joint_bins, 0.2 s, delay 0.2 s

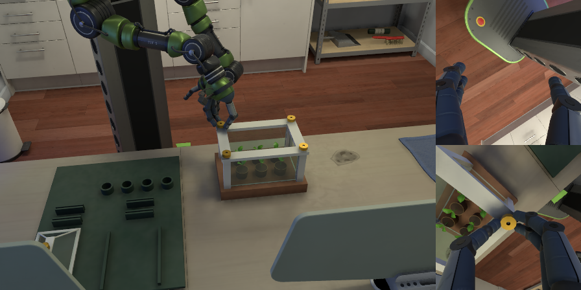R joints -36 8 80 -12 -49 -161, 495 60 928, 0 0 -100, -93 -37 0, 19, tips 0 -20 146, 12 16 147, -12 16 147. L joints 34 -10 45 0 -95 0, 78 218 704, -28 -20 -94, -77 -53 34, 126, tips 0 75 145, 12 -74 147, -12 -74 147. Torso joints 825. Base. Camera 1343 -454 1640, -67 40 -63, 53 85 -3

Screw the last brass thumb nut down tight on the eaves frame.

121 142 109 99 82 209 1 128 131 127 128 127 127 128 126 127 128 128 128 128 128 128 255 128 128 128 128 128 128 128 128 128 128 128 128 128
